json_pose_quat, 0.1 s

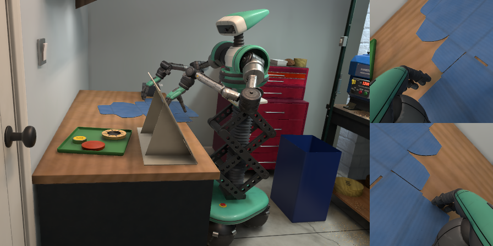R 507 -233 860, -10 -1 -99, 99 14 -10, 96, tips 15 -12 123, 21 106 124, 4 108 125, -13 107 122, -28 104 102. L 449 217 887, -13 0 -99, -99 1 13, 96, tips 15 12 123, 21 -106 124, 5 -108 126, -13 -107 122, -28 -104 102. Base. Camera 761 1788 1303, -22 -93 -28, -97 21 8
{"right": {"position": [0.507, -0.233, 0.860], "rotation": [0.035, -0.657, -0.753, 0.037], "gripper": 0.096, "thumb": [0.015, -0.012, 0.123], "index": [0.021, 0.106, 0.124], "middle": [0.004, 0.108, 0.125], "ring": [-0.013, 0.107, 0.122], "little": [-0.028, 0.104, 0.102]}, "left": {"position": [0.449, 0.217, 0.887], "rotation": [0.045, 0.702, -0.709, -0.046], "gripper": 0.096, "thumb": [0.015, 0.012, 0.123], "index": [0.021, -0.106, 0.124], "middle": [0.005, -0.108, 0.126], "ring": [-0.013, -0.107, 0.122], "little": [-0.028, -0.104, 0.102]}, "base": [0.000, 0.000, 0.000]}

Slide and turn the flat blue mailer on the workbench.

{"right": {"position": [0.478, -0.237, 0.856], "rotation": [0.046, -0.682, -0.728, 0.047], "index": [0.021, 0.105, 0.125], "middle": [0.004, 0.103, 0.127]}, "left": {"position": [0.450, 0.217, 0.887], "rotation": [0.046, 0.702, -0.709, -0.046], "middle": [0.004, -0.106, 0.126]}}
